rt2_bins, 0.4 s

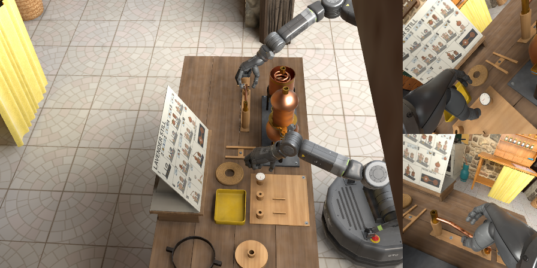R 649 -276 164, 10 36 -93, 98 -18 3, 37, tips 15 21 124, 24 72 125, 7 73 125, -10 40 66, -21 39 60. L 661 151 125, 2 -1 -100, -91 42 -2, 66, tips 15 -6 124, 24 -87 125, 6 -87 125, -10 -40 66, -21 -39 59. Base. Camera 910 1281 1636, -2 -66 -75, -99 9 -5

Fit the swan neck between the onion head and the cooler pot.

0 130 130 122 129 129 127 157 128 128 128 128 128 128 128 128 128 128 128 128 128 128 128 128 128 128 128 128 128 82 128 128 128 128 128 128 128 128 128 128 128 128 128 128 128 128 128 128
